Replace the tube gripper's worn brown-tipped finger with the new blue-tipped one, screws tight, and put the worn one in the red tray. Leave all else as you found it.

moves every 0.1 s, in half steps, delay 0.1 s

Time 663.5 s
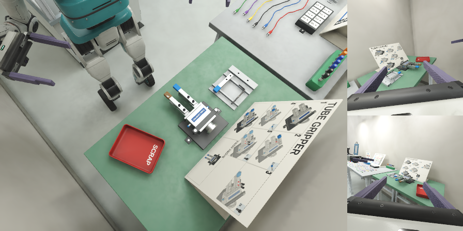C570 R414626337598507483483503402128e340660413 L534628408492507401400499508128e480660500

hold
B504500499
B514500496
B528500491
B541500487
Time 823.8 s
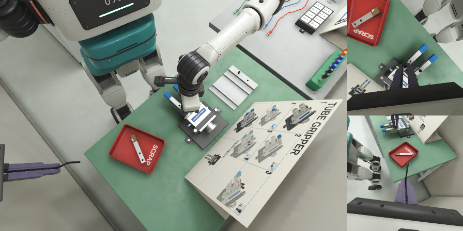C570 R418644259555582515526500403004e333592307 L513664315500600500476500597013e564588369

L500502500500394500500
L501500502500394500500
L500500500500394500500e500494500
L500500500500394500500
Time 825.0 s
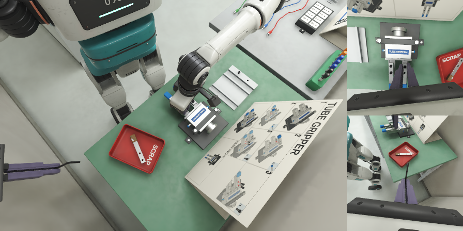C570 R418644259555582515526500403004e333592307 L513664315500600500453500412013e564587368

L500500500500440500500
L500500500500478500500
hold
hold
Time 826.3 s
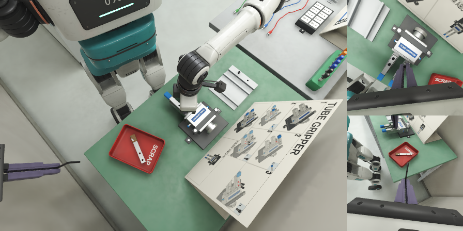C570 R418644259555582515526500403004e333592307 L513664315500600500499500400008e564587368

L500500500500544500500
L500500500500584500500
L499500498500602500500
L499500498500606500500e500498500
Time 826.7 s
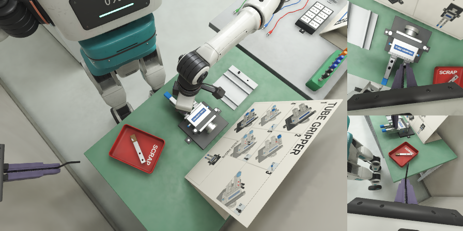C570 R418644259555582515526500403004e333592307 L513664315500600500466500406008e564587368

L499500498500606500500
L499500498500606500500
L500500500500606500500
L499500498500606500500
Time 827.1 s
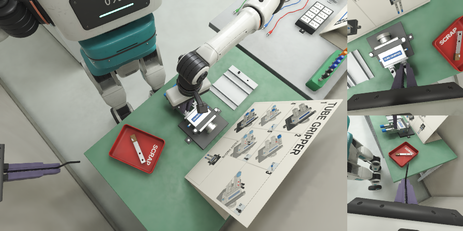C570 R418644259555582515526500403004e333592307 L513664315500600500409501459008e564588368

L499500498501604502500
L499500498501604502500e500500500
L499500498500606500500
L500500500498606501500
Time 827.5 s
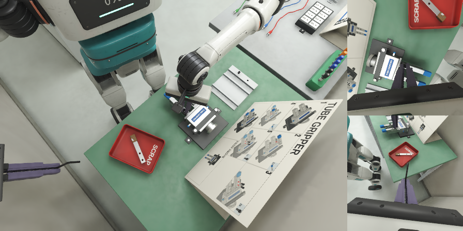C570 R418644259555582515526500403004e333592307 L513664315500600501407500537008e564588368

L500500500498606501500
L499500498500606500500
L499500498502606499500e499498498
L500500500500606500500
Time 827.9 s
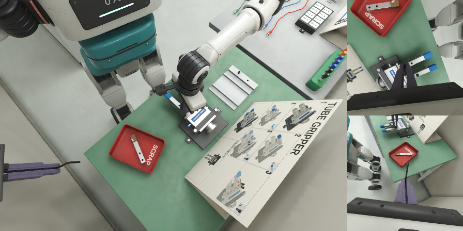C570 R418644259555582515526500403004e333592307 L513664315500600500463500593008e564589368

L500500500500606500500
L500500500500606500500
L500500500500604500500
L500500500500604500500
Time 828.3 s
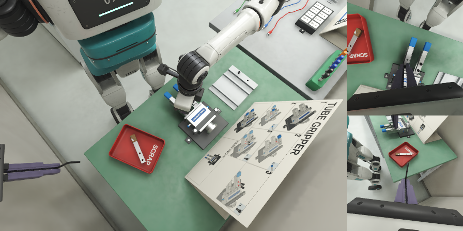C570 R418644259555582515526500403004e333591307 L513664315500600500541500591008e565589369

L500500500500606500500
L500500500500606500500e498492499
L500500500500606500500
L500500500500606500500
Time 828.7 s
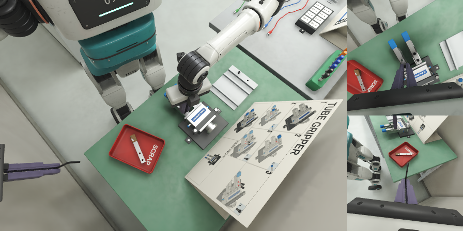C570 R418644259555582515526500403004e333592307 L513664315500600500594500534008e565589369

L500500500500606500500
L500500500499598498510
L500500500499560498505
L500500500500522500500
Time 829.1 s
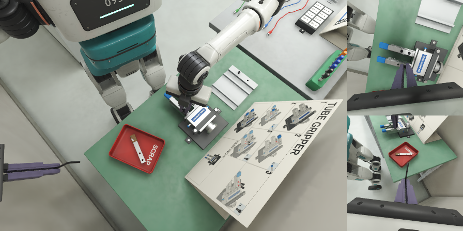C570 R418644259555582515526500403004e333593307 L513664315500600500590500457008e565590369

hold
L502500499500492500500
L502500499500456500500
L500500500500420500500
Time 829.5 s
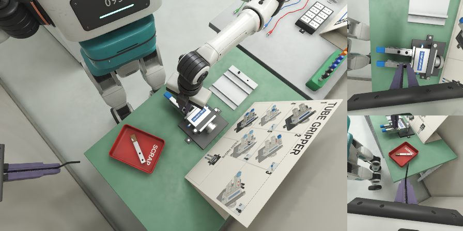C570 R418644259555582515526500403004e333593307 L513664315500600500587500450013e565590369

L500500500500404500500e500492500
L500500500500400500500
L500500500500400500500
L500502500500400500500
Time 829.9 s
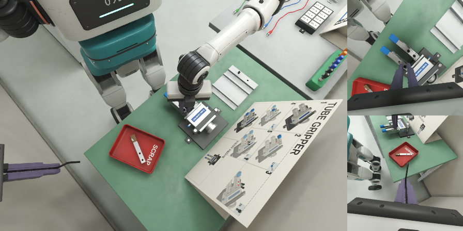C570 R418644259555582515526500403004e333592307 L513664315500600500599500516013e565589369

L499500498500400500500
L500500500500400500500
L500500500500400500500
L500500500500400500500e500494500
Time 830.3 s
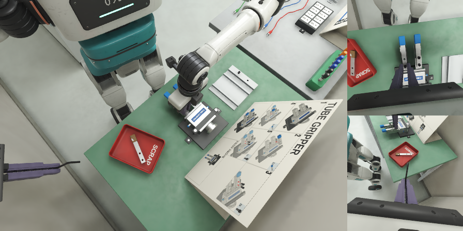C570 R418644259555582515526500403004e333592307 L513664315500600500561500580013e564589368

L500500500500400500500
L500500500498400501500
L498500501498400501500
L500500500500400500500
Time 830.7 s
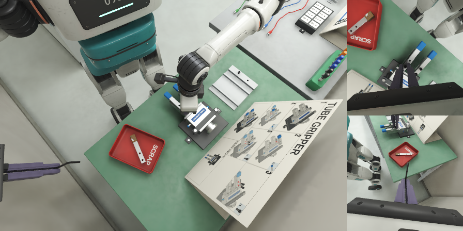C570 R418644259555582515526500403004e333592307 L513664315500600500489500599013e564589368

L500500500500400500500
L500500500500400500500e500494500
L500500500500400500500
L500500500498400501500
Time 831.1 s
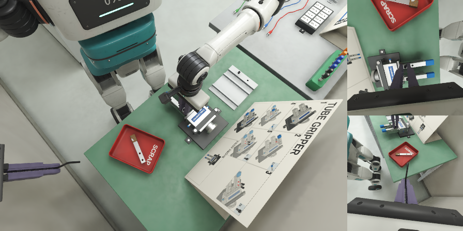C570 R418644259555582515526500403004e333592307 L513664315500600500423500564013e564589368

L500500500498402501500
L500500500500402500500e501492502
L500500500500400500500
L500498500500406500500
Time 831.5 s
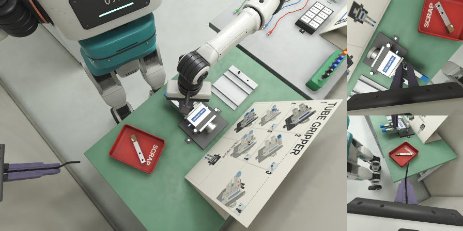C570 R418644259555582515526500403004e333592307 L513664315500600500400500494013e564588368

L500498500500442500500
L500500500500480500500
hold
hold
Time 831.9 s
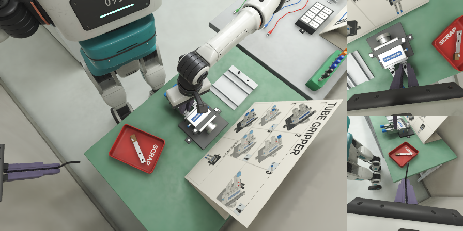C570 R418644259555582515526500403004e333593307 L513664315500600500413500451013e564587368

L500500500500500500487
hold
hold
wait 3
L500500500500508500500
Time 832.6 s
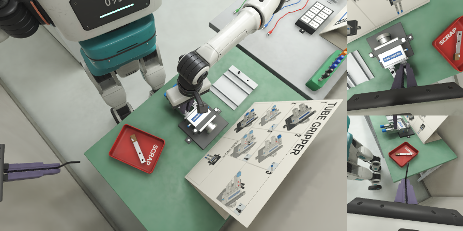C570 R418644259555582515526500403004e333593307 L513664315500600500413500451008e564587368

L500500500500546500500
L500500500500584500500
L500500500500600500500
L500500500500604500500
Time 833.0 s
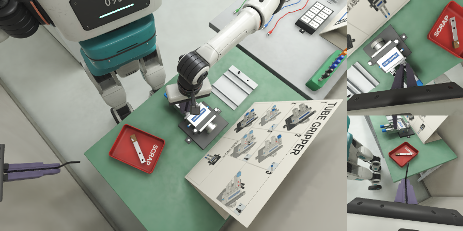C570 R418644259555582515526500403004e333593307 L513664315500600500402500482008e564588368

L500500500500606500500
L500500500500606500500e500498500
L500500500500604500500
L502500499502604499500
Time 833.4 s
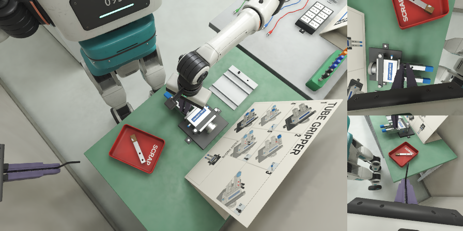C570 R418644259555582515526500403004e333592307 L512664315500600500419500558008e564589369

L502500499502604499500
L502500499500604500500
L502500499500604500500e500496500
L502500499500606500500
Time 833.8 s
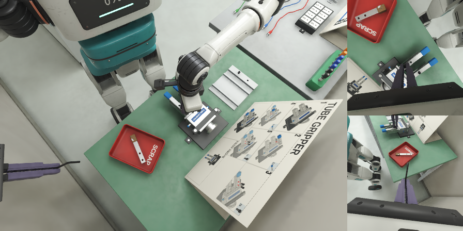C570 R418644259555582515526500403004e333592307 L512664315500600500484500599008e564589368

L502500499499606498500
L502500499500604500500
L501500498500604500500
L501500498500604500500
